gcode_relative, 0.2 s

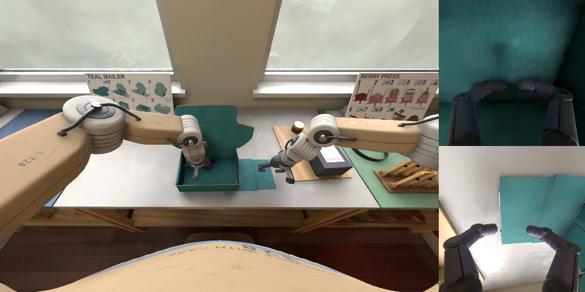R 407 -224 823, 17 16 -97, -4 99 15, 46, tips 0 -32 130, 0 31 131. L 430 85 799, 19 0 -98, 0 100 0, 18, tips 0 18 127, 0 -17 128. Base. Head 0 52. Camera 92 -2 1404, 62 0 -78, 0 -100 0

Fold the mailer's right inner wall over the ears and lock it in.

T1 G91 G1 X0.5 Y0.0 Z-0.3 A0.0 B0.0 C0.0 S46.2
T2 G91 G1 X0.2 Y0.0 Z-1.2 A0.0 B0.0 C0.0 S16.5
T2 M100 (thumb) 0.0 -1.4 -1.7
T2 M100 (index) 0.0 2.4 -1.7
